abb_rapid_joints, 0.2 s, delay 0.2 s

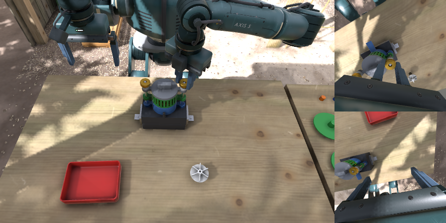R joints 135 45 -106 108 -55 97 -119, 374 -183 244, 0 0 -100, 0 -100 0, 110. L joints 106 26 -80 102 109 -103 -139, 393 63 189, -1 0 -100, 63 78 -1, 28. Torso joints 266. Base. Camera 822 7 640, -58 1 -81, -1 100 2
T_ROB_R: MoveAbsJ [135.5,45.1,-105.5,108.5,-54.8,97.1,-118.8], vmax, fine, tool0;
T_ROB_R: g_MoveTo 110.0;
T_ROB_L: MoveAbsJ [106.2,25.7,-80.4,102.4,108.8,-102.9,-138.6], vmax, fine, tool0;
T_ROB_L: g_MoveTo 27.6;
Set_torso [266.1];
Set_base [0.0,0.0,0.0];

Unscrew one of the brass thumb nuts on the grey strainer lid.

T_ROB_L: MoveAbsJ [110.7,26.2,-85.7,102.4,111.7,-98.9,-84.4], vmax, fine, tool0;
T_ROB_L: g_MoveTo 18.3;
